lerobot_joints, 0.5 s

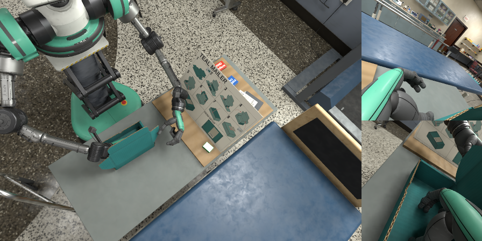R joints 64 41 -72 81 97 -56 -50, 517 -105 17, -6 2 -100, 21 98 0, 57, tips 15 6 124, 24 79 125, 7 78 124, -10 40 66, -21 39 59. L joints 34 22 -22 79 83 -40 22, 625 58 130, 4 -94 -34, -100 -4 1, 49, tips 15 -15 125, 24 -79 126, 6 -79 125, -10 -40 66, -21 -39 60. Torso joints 240. Base. Camera 842 -184 1141, -21 32 -92, 64 76 12
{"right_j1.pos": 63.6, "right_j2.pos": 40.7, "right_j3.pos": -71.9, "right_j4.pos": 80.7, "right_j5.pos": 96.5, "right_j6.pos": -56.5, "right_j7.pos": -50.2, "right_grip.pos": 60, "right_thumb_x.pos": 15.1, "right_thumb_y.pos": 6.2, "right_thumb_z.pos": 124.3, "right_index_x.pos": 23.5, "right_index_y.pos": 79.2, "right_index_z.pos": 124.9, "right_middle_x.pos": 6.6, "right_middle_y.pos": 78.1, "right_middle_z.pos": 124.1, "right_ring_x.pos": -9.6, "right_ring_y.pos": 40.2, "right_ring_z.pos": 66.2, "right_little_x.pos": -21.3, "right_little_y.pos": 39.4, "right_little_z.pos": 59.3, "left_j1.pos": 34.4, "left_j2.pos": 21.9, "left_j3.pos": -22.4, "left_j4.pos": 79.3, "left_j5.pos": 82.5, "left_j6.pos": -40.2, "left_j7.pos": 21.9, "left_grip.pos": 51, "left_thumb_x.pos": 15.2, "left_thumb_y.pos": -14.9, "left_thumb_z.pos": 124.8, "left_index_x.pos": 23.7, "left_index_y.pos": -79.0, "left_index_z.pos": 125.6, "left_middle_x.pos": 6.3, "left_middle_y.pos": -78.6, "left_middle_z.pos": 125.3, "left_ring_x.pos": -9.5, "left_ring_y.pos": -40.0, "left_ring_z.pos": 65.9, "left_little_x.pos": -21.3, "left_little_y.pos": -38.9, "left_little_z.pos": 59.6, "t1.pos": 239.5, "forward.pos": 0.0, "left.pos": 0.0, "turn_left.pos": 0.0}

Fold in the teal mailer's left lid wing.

{"right_j1.pos": 62.8, "right_j2.pos": 39.8, "right_j3.pos": -72.3, "right_j4.pos": 78.6, "right_j5.pos": 96.9, "right_j6.pos": -56.5, "right_j7.pos": -51.5, "right_grip.pos": 41, "right_thumb_x.pos": 14.6, "right_thumb_y.pos": 22.4, "right_thumb_z.pos": 124.5, "right_index_x.pos": 23.6, "right_index_y.pos": 78.9, "right_index_z.pos": 124.9, "right_middle_x.pos": 5.4, "right_middle_y.pos": 80.9, "right_middle_z.pos": 127.0, "right_ring_x.pos": -9.6, "right_ring_y.pos": 40.1, "right_ring_z.pos": 66.1, "right_little_x.pos": -21.1, "right_little_y.pos": 39.5, "right_little_z.pos": 59.4, "left_j1.pos": 29.8, "left_j2.pos": 22.0, "left_j3.pos": -26.8, "left_j4.pos": 88.2, "left_j5.pos": 73.9, "left_j6.pos": -35.9, "left_j7.pos": 32.0, "left_grip.pos": 52, "left_thumb_x.pos": 15.0, "left_thumb_y.pos": -13.6, "left_thumb_z.pos": 124.4, "left_index_x.pos": 23.5, "left_index_y.pos": -78.6, "left_index_z.pos": 125.9, "left_middle_x.pos": 6.3, "left_middle_y.pos": -78.4, "left_middle_z.pos": 125.6, "left_ring_x.pos": -9.6, "left_ring_y.pos": -40.0, "left_ring_z.pos": 65.9, "left_little_x.pos": -20.9, "left_little_y.pos": -39.0, "left_little_z.pos": 59.0, "t1.pos": 238.1, "forward.pos": 0.1, "left.pos": 0.2, "turn_left.pos": 0.0}
